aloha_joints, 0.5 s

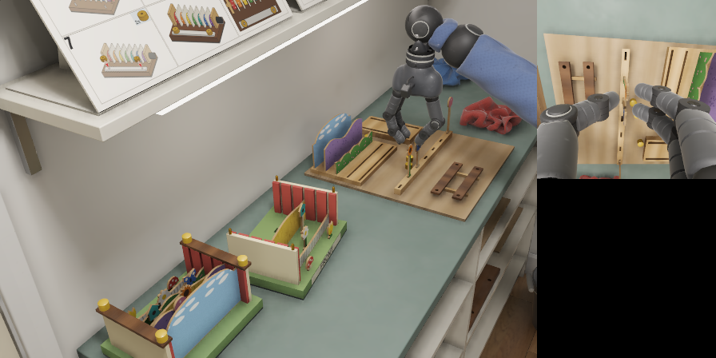R joints 20 12 60 95 -28 -114 11, 525 -803 957, 3 -3 -100, 69 -72 5, 18, tips 0 -21 176, 15 20 178, -15 19 178. Torso joints 943. Base. Camera 1037 320 1595, -12 -84 -52, -98 19 -7
[0.348, 0.201, 1.056, 1.657, -0.488, -1.997, 0.194, 0.12, 0.000, -0.021, 0.176, 0.015, 0.020, 0.178, -0.015, 0.019, 0.178, 0.943, 0.000, 0.000, 0.000]

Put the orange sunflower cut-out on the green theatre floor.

[0.326, 0.198, 1.048, 1.631, -0.485, -1.958, 0.204, 0.12, 0.000, -0.021, 0.176, 0.015, 0.020, 0.178, -0.015, 0.019, 0.178, 0.943, 0.000, 0.000, 0.000]
